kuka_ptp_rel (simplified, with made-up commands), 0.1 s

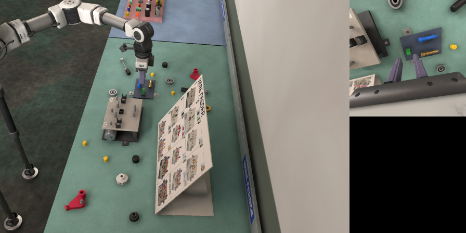R joints -43 97 88 80 83 94 146, 829 28 100, -1 0 -100, 6 100 0, 27. Torso joints 569. Base. Camera 883 -1156 1016, 6 72 -69, 100 -2 7

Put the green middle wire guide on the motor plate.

PTP_REL {A1 0.21, A2 -0.24, A3 0.23, A4 -1.02, A5 0.24, A6 -0.17, A7 0.84}
